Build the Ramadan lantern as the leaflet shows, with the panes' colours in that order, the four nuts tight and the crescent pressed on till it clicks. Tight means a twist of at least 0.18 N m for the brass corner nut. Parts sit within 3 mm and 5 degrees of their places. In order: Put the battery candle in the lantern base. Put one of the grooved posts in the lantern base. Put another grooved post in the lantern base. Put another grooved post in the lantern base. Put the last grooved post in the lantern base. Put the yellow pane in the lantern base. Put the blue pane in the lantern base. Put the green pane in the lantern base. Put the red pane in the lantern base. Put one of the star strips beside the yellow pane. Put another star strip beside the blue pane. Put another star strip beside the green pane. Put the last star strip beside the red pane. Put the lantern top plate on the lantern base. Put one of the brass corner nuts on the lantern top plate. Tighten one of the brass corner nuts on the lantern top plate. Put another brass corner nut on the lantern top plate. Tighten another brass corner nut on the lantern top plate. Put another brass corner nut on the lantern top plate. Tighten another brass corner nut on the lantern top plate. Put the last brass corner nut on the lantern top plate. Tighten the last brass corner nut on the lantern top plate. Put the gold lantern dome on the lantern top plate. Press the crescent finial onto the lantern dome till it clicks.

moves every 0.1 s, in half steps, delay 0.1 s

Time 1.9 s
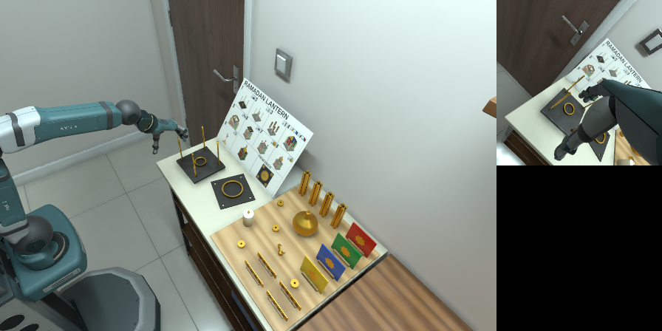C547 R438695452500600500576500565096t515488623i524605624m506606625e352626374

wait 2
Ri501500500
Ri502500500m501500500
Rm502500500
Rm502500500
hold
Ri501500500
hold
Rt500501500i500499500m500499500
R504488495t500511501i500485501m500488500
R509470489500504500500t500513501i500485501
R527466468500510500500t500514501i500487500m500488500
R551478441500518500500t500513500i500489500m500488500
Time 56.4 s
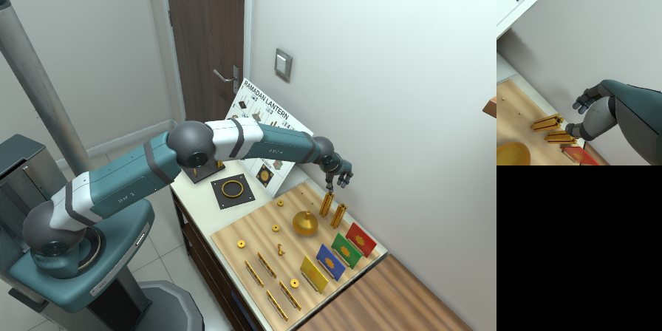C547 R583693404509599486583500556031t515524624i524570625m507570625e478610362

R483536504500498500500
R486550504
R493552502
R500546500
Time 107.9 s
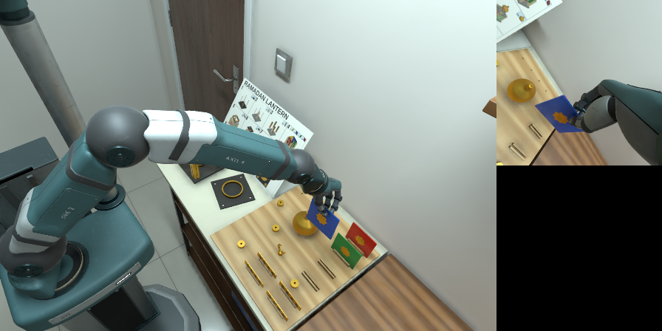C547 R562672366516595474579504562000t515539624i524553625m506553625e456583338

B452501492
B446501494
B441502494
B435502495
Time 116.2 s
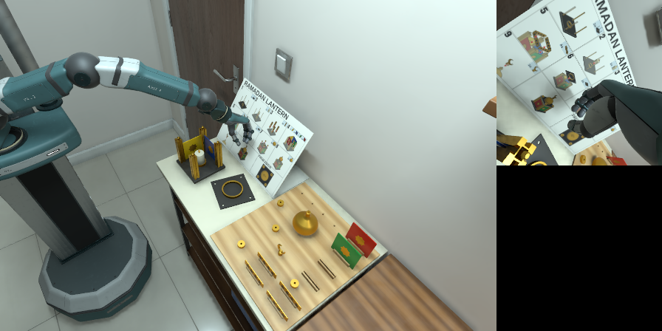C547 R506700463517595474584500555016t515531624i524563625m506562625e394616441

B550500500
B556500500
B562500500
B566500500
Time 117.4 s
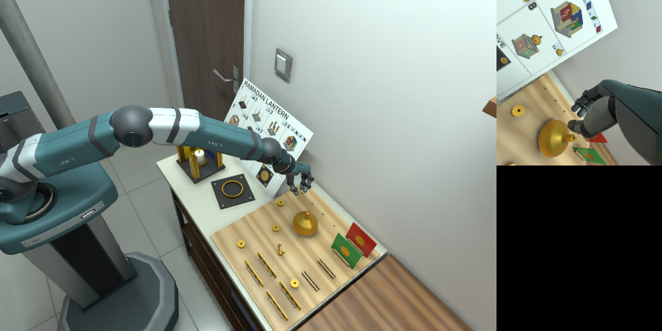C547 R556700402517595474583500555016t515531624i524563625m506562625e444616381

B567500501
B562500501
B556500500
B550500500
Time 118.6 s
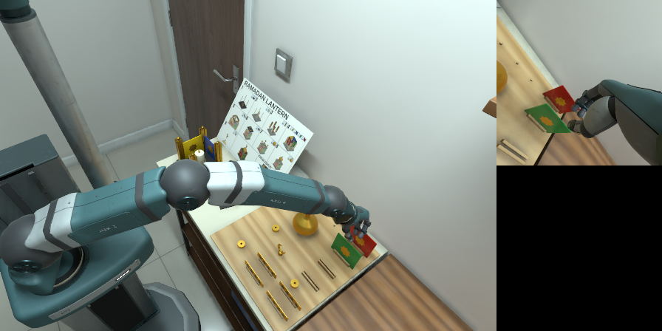C547 R589700362517595474583500555016t515531624i524563625m506562625e477616341

hold
hold
hold
R501518493500502500500
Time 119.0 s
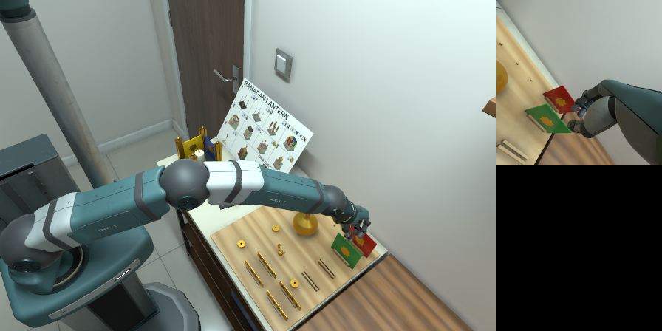C547 R589700362517595474583500555016t515531624i524563625m506562625e477616341

R503538487
R504552490
R503550497
R500542500
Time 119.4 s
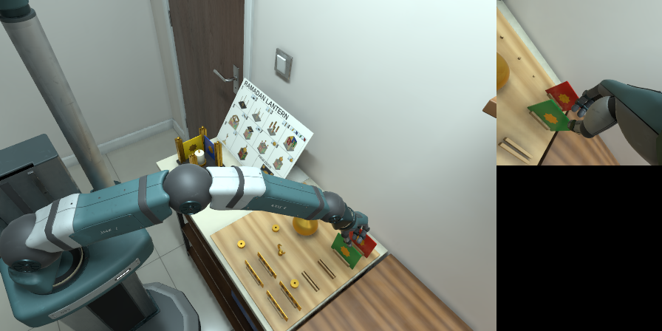C547 R590707361517595474584500554016t515531624i524563625m506562625e479620340

R498532499
R498518499
hold
hold
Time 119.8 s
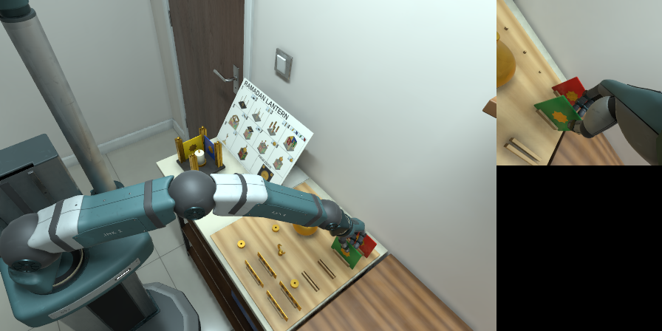C547 R590714361517595474584500554016t515531624i524563625m506562625e480625341

hold
Rt500504500i500495500m501496500
hold
Ri500495500m500496500
Rt500503500i500495500m500495500
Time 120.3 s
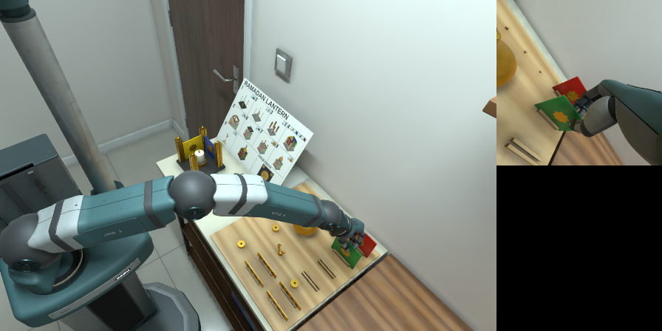C547 R589714361517595474584500554010t515534624i524559625m507559625e480625341

Rt500503500i500495500
Ri500494500m500495500
Rt500503501m500495500
Rt500500501m500498500
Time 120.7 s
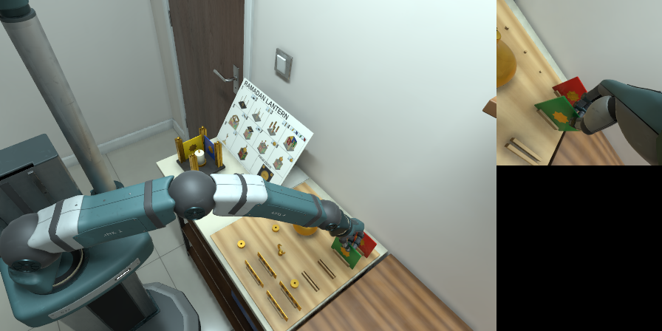C547 R589714361517595474584500555002t515537624i524554626m507554625e480625341

R500500500t501504499i499498499m500500499
Rt501508496i499497498m499499498
R500490500t501509496m499497498
R500474500t501509497i499495498m499495498
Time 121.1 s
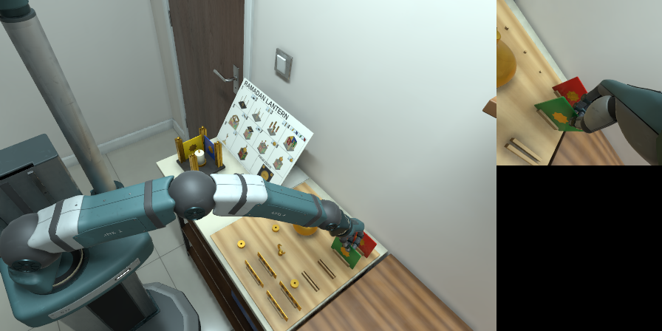C547 R590714361517595474584500554000t515538624i524552626m507553625e480625341

R495456503
R485446508499498502500
R465446522496492502500
R436456540493484505500
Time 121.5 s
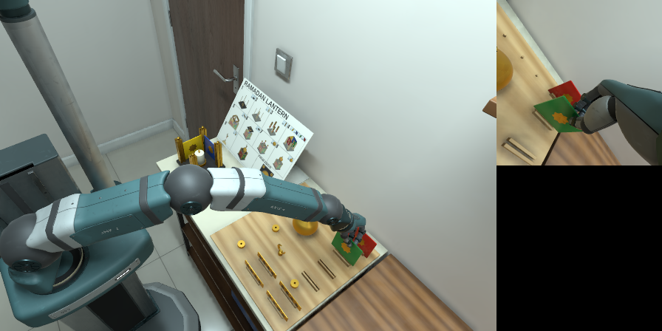C547 R588706361517595474584500555000t515538624i524552625m506552625e478619341

R413464552492480506500
R405468558491478508500
R404470559491478508500
R404472559491476508500
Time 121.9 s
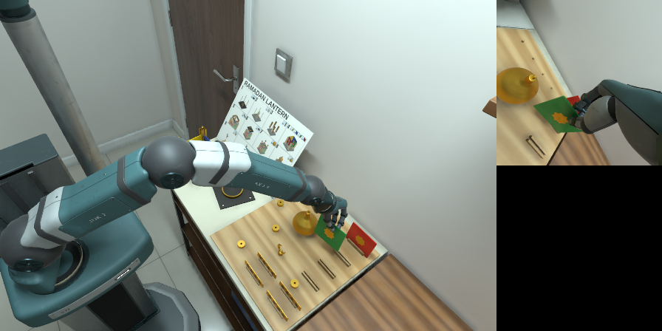C547 R573698371518594471576505565000t515538624i524551625m506552625e470603344

R402472561491476508500
R402470561491476508500
R404470562491474508500
R404470562489472506500
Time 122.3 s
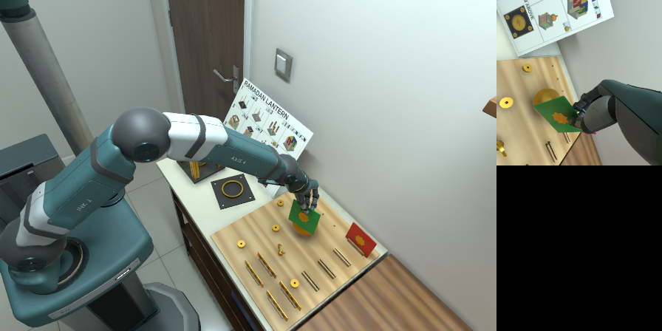C547 R554693382519593468563513576000t515538624i524551625m506552625e459590349

R404472562489472506500
R404470565489472506500
R409470572489470506500
R416468578489468506500
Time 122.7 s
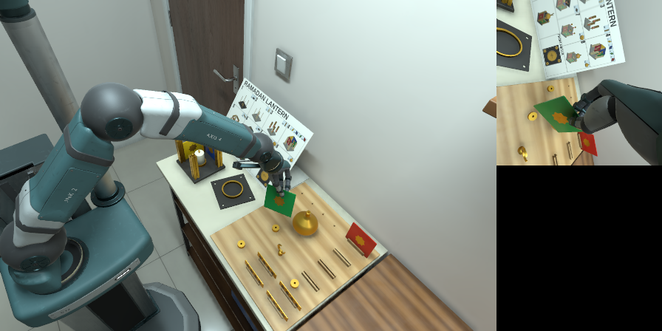C547 R535687395523591466546521586000t515538624i524551625m506552625e448581352

R423468586490468505500
R429468592490466505500
R432466594490466505500t500509497m500497499
R433466596489466504500
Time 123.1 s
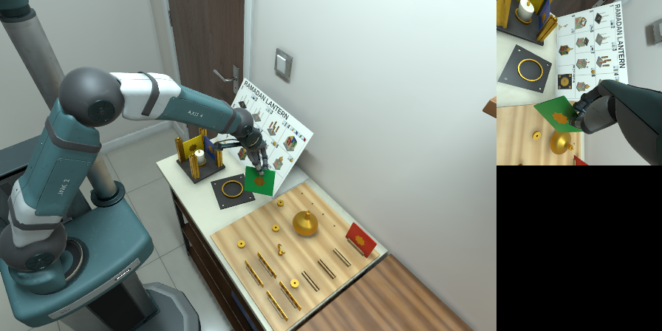C547 R519680411528589465525528593000t515538624i524552625m506552625e440578357

R433468596489466504500
R432468594489466504500
R432468594489468504500
R433466593489468504500
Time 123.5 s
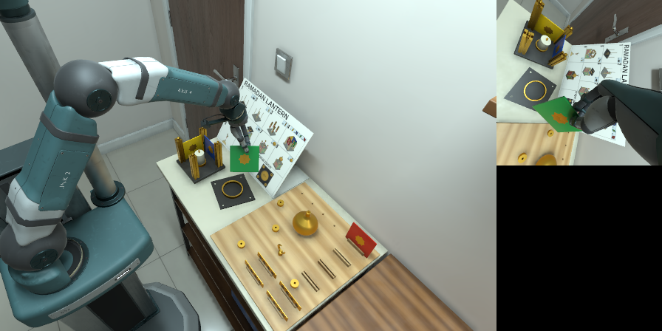C547 R506673430534587466501536593000t515538624i524551625m506553625e436578363

R442476582490472502500
R464490551494482500500
hold
hold
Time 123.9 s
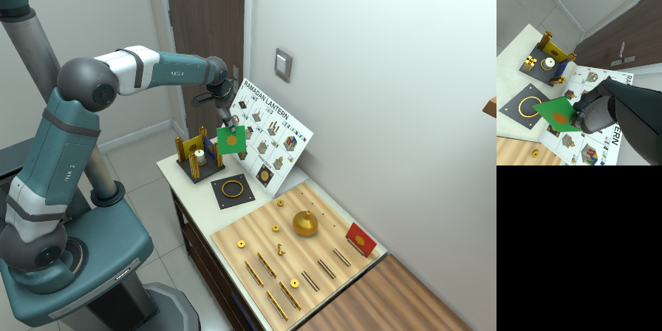C547 R496668445539586467483542589000t515538624i524551625m506553625e433582371

hold
hold
B501500501
B508500505
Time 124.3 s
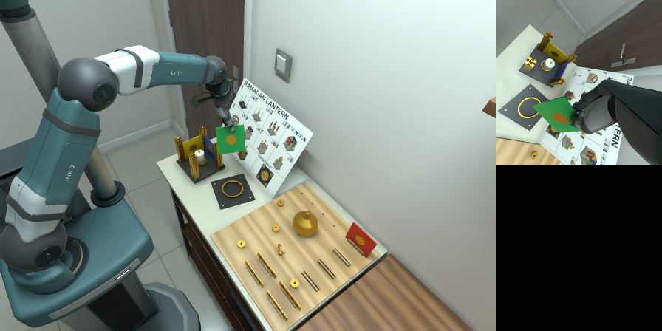C547 R495669445539586467482542589000t515538624i524551625m506553625e433582371

B521500514
B537501525
R501498496 B550502534
B558502539
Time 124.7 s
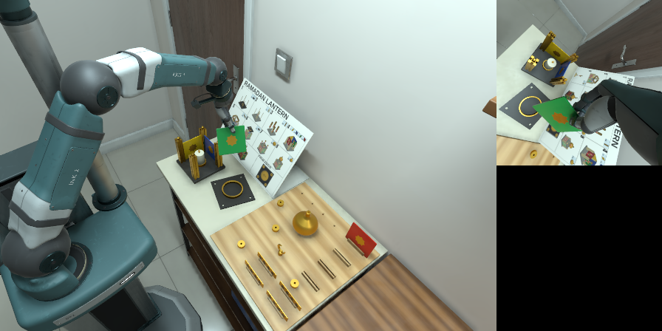C547 R496669444541586469479542588000t515538624i524551625m506553625e437582367

R500500500 B561502540
R500500500500500500500 B560502540
B555502537
R500500500 B544501529
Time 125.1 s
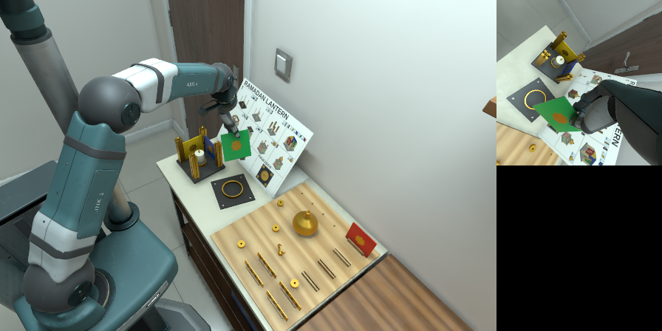C547 R500668437544586474469542586000t515538624i524551625m506553625e449582354

B530501519
R497500503 B514500510
B504500510
B501500520
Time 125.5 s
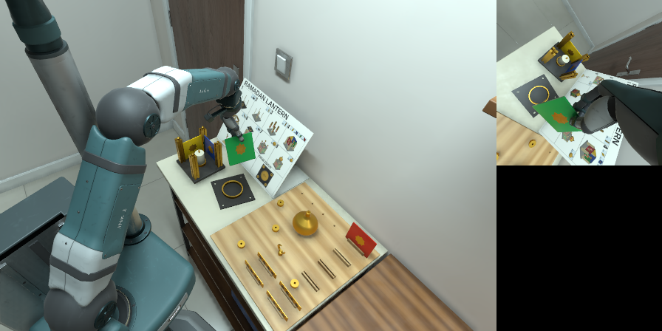C547 R503669434545586477464542584000t515538624i524551625m506553625e457582348

B503500538
R501500498 B504500554
R497500500 B505501566
B505501572
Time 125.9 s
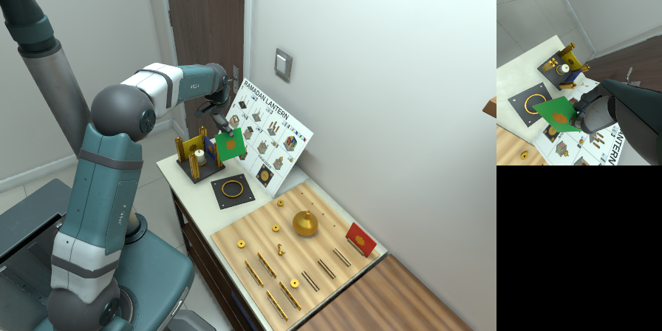C547 R491668440547586481457542580000t515538624i524551625m506553625e454582350

B506501574
B506501570
B505501563
B504500552
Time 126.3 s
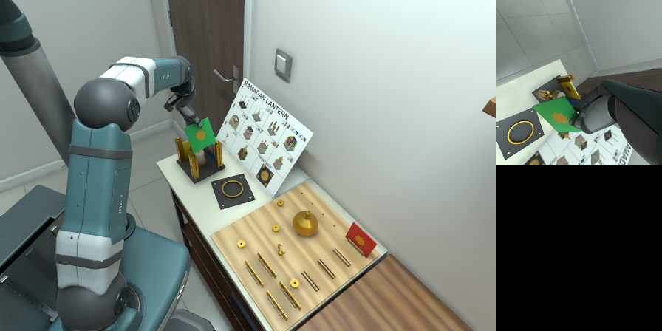C547 R464669450550586491441542569000t515538624i524551625m506553625e446582355

R500500500t501509497m500495498 B503500539
B502500522
R504498498
hold
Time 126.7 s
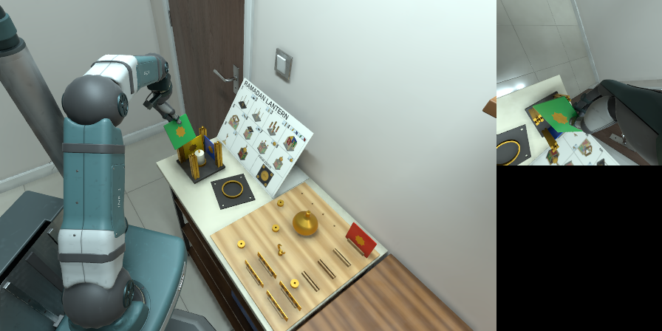C547 R447669454551586497433542562000t515538624i524551625m506552625e441582356

R501500498
hold
R500500500
hold
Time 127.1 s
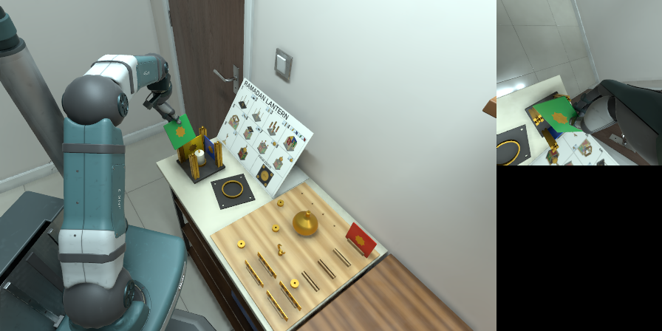C547 R448669453551586497433542562000t515538624i524551625m506552625e441582356

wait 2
R515502505502504501500
R532506515503510503500
R553510525503516503500
R565514529506520502500
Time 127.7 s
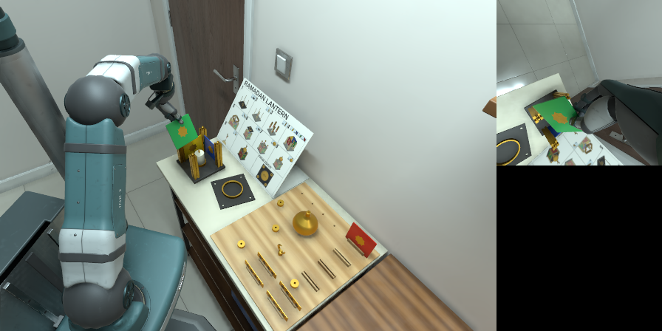C547 R451669455550586496435541565000t515538624i524551625m506552625e442582357

R567522529506520502500
R558530524506518502500
R538534514504512501500
R519534506
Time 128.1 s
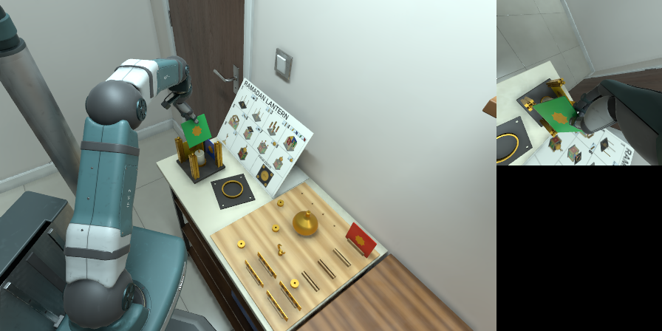C547 R463673460548588492444537574000t515538624i524551625m506552625e447588362

R504520501
hold
hold
hold
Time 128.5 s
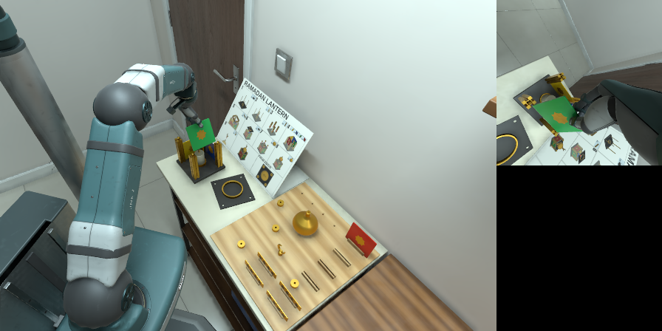C547 R465678461547588492446536576000t515538624i524551625m506552625e448590364

R498506496506500500500
R499512492510500498500
R501514490510498498500
R499512492510498498500
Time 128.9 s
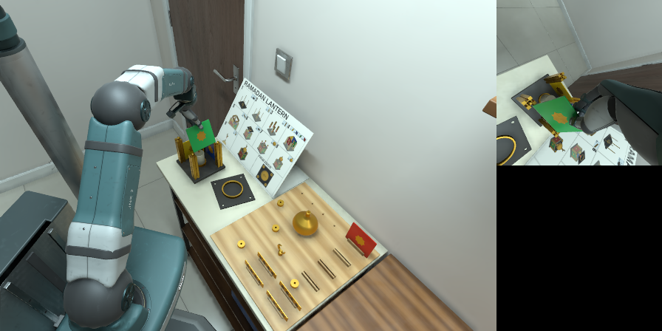C547 R465680461548588496446534577000t515538624i524551625m506552625e448588363

R498512496
R500510497
R497508497
R495504496
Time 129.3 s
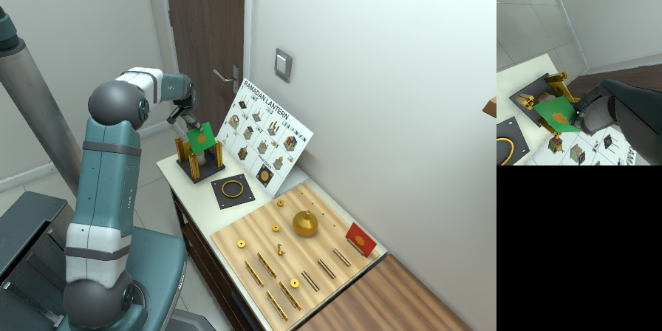C547 R465682460549587499445531578000t515538624i524551625m506552625e448587361

R497504500497500500500
R500504506493502502500
R502510510487502502500
R504510511487500502500
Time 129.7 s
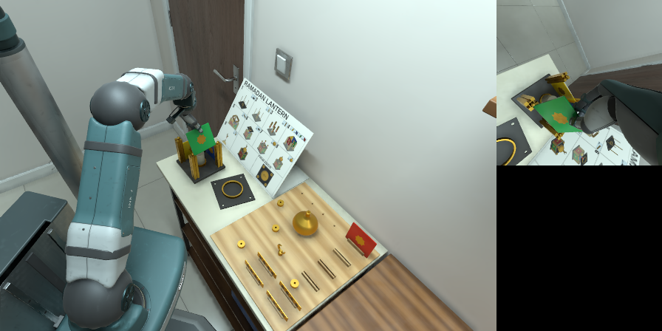C547 R465683460548588496446533577000t515538624i524551625m506552625e448588363

R502508507492500501500
hold
Rt502510497
hold
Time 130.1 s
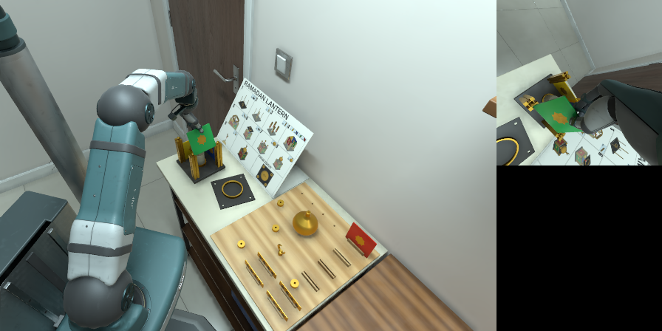C547 R465684461547588491445537575000t515538624i524551625m506552625e449592366

R500498497
R508496488
R517494478498500499500
R523494470
R523500470497500497500
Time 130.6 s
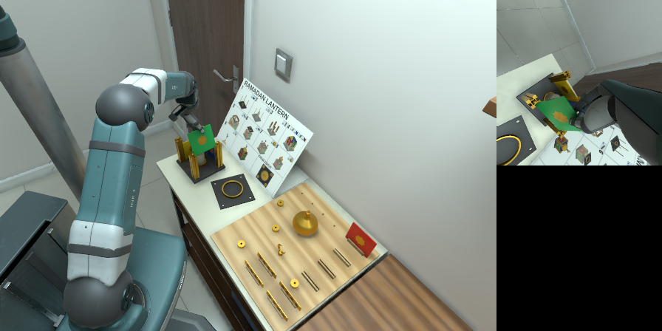C547 R467684459548587491446537575000t515538624i524552625m506552625e449590364

R518520479
R510546488
R505566494
R503570497
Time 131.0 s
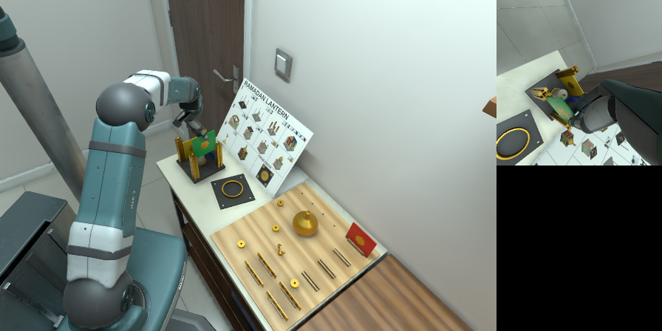C547 R470688455548587490446539575000t516537624i525552625m506551625e451589363

R501572498
R501570498
R501564498
R501554498t499511496m500498498
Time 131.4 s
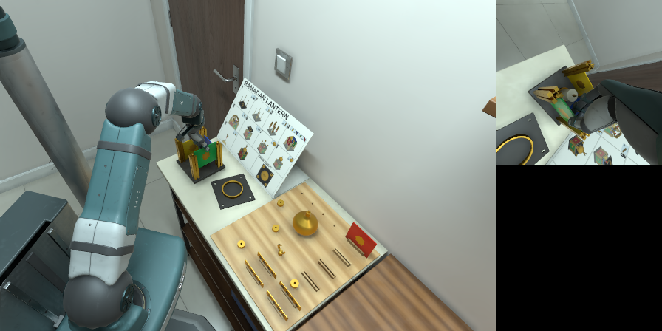C547 R470702455548587490446539575000t516537625i525552625m506551625e451596368

R501538498
R501526498
hold
R501504498
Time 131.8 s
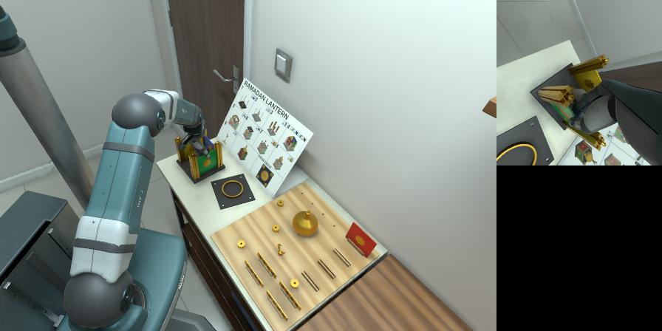C547 R470711455548587490446539575000t516537624i525552625m507551624e452600371

hold
Ri498495499m500499500
Rt500509497i499497499
R501500498t500503499i500499499
Rt500499500i500501500m500501500
R501498498t500497500i500503500m500503500
R501492498t500495500i500505500m500506500
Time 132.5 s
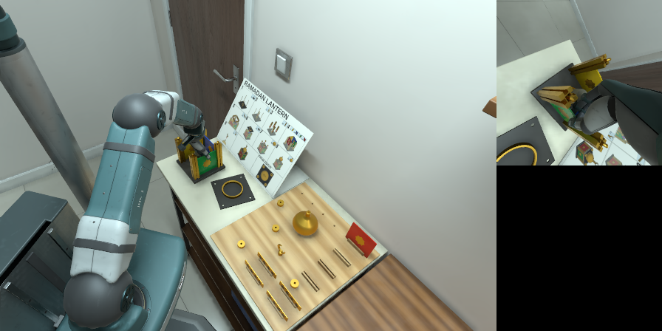C547 R470711455548587490446539575002t515535625i524553625m507551624e452600371

R501476498t500494499i501510499m500509500
R500462500t500497500i500508500m500508501
R500448500t500499500
R506440500502502501500t500501500i499501500
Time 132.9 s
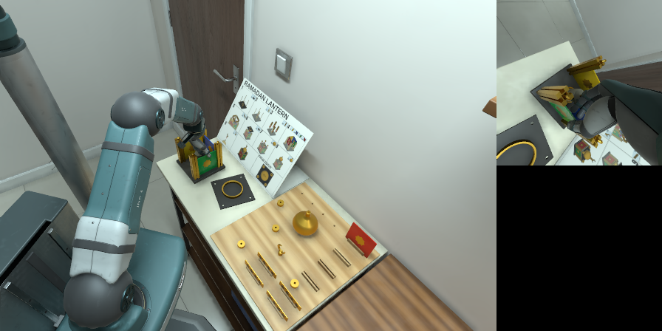C547 R470707454548587490446539575016t515530624i525561625m507560624e452598370

R530442489505516504500
R558448479510532506500t500501500
R584458470516546509500
R595468466519552511500
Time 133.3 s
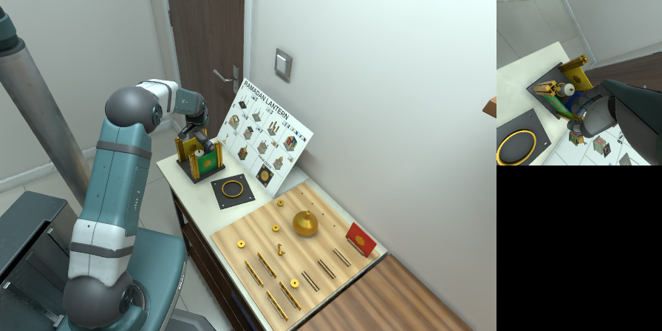C547 R476696453545588488453535581017t515531624i524562625m507562625e454591364

R602474464521556513500
R602474464524556512500
R605474461524554512500
R602474461524552512500
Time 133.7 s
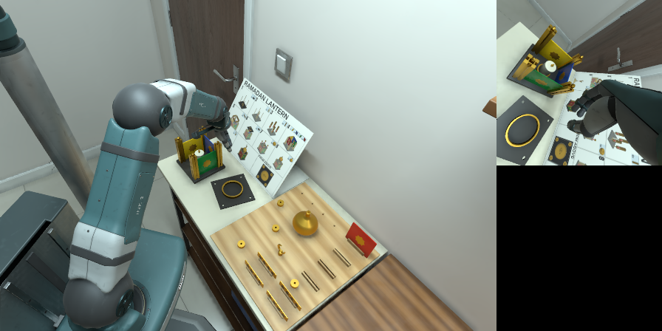C547 R495690446532594487486518597016t515531624i524562625m507562625e461585356

R599480462522550511500
R588488465521544510500
R562506474516530506500
R533522486509516502500
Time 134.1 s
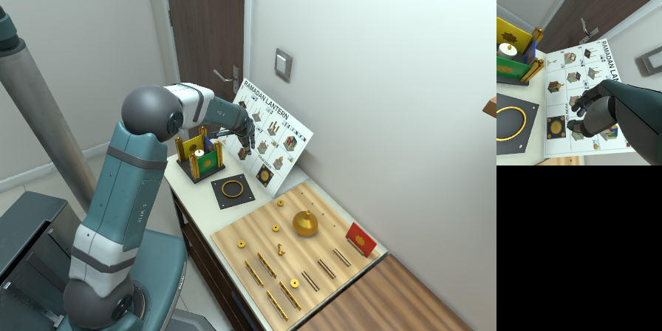C547 R514686439520598493520503598016t515531624i524562625m507562625e467582350

R512520495
hold
R503502497
R501500498500500500500
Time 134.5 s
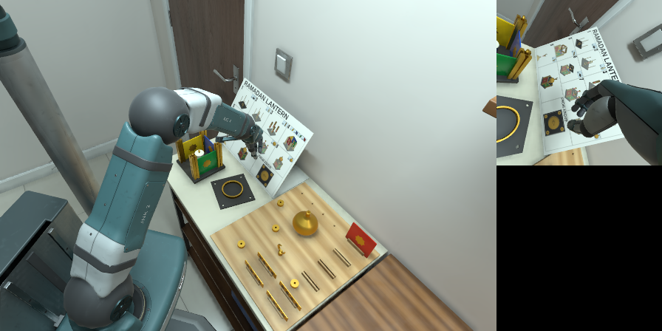C547 R518689437518598495527500596016t515531624i524562625m507562625e469583350

B500500499
R500500500 B497500491
B493500476
R500500497 B488500457
